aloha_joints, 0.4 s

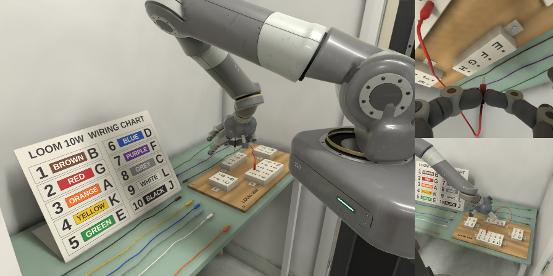R joints 35 67 -57 123 -35 -42 17, 67 -579 112, -10 -57 -82, 98 -20 2, 1, tips 0 -14 158, 30 94 176, 0 10 160, -30 95 176. Torso joints 849. Base. Camera 464 377 562, -27 -88 -38, -96 29 1
[0.605, 1.171, -0.993, 2.155, -0.604, -0.734, 0.293, 0.01, 0.000, -0.014, 0.158, 0.030, 0.094, 0.176, 0.000, 0.010, 0.160, -0.030, 0.095, 0.176, 0.849, 0.000, 0.000, 0.000]

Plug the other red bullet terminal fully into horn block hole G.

[0.611, 1.382, -0.999, 2.149, -0.119, -0.995, 0.081, 0.00, 0.000, -0.004, 0.152, 0.030, 0.094, 0.176, 0.000, -0.006, 0.150, -0.030, 0.094, 0.176, 0.849, 0.000, 0.000, 0.000]
